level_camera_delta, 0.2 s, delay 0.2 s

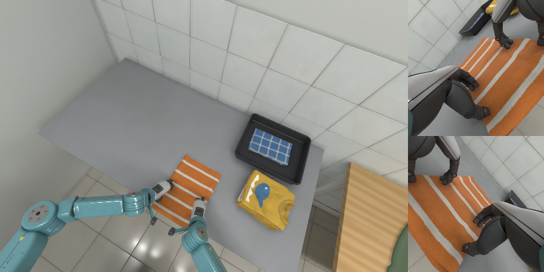R 34 895 98, 0 100 0, 25 0 97, 55, tips 15 11 125, 21 82 125, 4 81 125. L -115 896 175, 0 100 1, -63 1 -78, 55, tips 15 -12 125, 21 -82 125, 4 -82 126. Base. Camera 1692, 6 88 47, 100 -7 0

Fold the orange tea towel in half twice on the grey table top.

R494504489499500500501t500499500i500500500m501500500 L494505489500500500501t501501499i500500500m501501499 B500500500
